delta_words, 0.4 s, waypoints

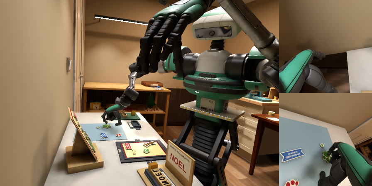R -132 353 904, 0 100 0, -91 0 42, 34, tips 16 13 109, 15 80 110, 6 43 74, -10 40 66, -21 39 59. L 46 3 333, -1 100 1, 72 0 70, 96, tips 15 12 123, 21 -106 124, 4 -106 125, -13 -107 122, -28 -104 102. Base. Camera 382, 1 17 99, 100 -8 0

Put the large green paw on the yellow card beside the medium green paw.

R left 33 down 8 away 35 cw 5 close 1i500500500m500500500r500500500l500500500 L right 0 B500500500
